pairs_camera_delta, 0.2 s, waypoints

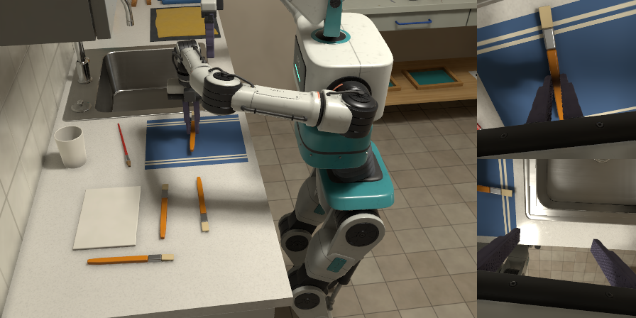R -92 -375 1692, 0 79 61, -4 -61 79, 128. L -140 -92 1588, 0 80 61, 100 -2 2, 14. Base. Camera 923, 0 -79 -61

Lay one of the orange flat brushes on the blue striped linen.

R: position x=+0 y=+0 z=+0 | L: position x=+11 y=+11 z=-14 rotation rx=-0.1 ry=-2.6 rz=-2.3 grip=-14 | base forward=+0 left=+0 turn_left=+0.0
